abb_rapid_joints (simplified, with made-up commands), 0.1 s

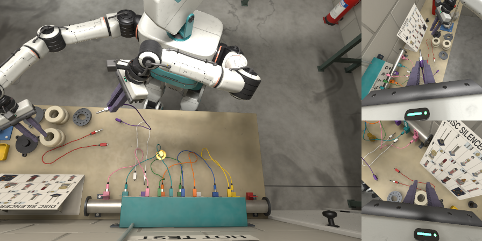R joints 95 52 -83 50 106 -86 -56, 615 -423 262, 26 34 -90, 80 -59 1, 30. L joints 131 10 -86 83 109 -75 35, 455 -111 499, 42 -41 -81, -70 -71 0, 13. Torso joints 356. Base. Camera 672 141 1214, -33 -2 -94, -32 94 9
T_ROB_R: MoveAbsJ [95.3,52.4,-82.8,49.5,105.8,-85.9,-55.7], v10, fine, tool0;
T_ROB_R: g_MoveTo 29.5;
T_ROB_L: MoveAbsJ [130.8,9.7,-85.6,82.9,109.2,-75.1,35.3], v10, fine, tool0;
T_ROB_L: g_MoveTo 12.7;
Set_torso [356.1];
Set_base [0.0,0.0,0.0];

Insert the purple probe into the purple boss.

T_ROB_L: MoveAbsJ [130.8,9.9,-85.6,83.1,109.2,-75.1,35.3], v10, fine, tool0;
T_ROB_L: g_MoveTo 9.1;
Set_base [0.2,0.0,0.0];
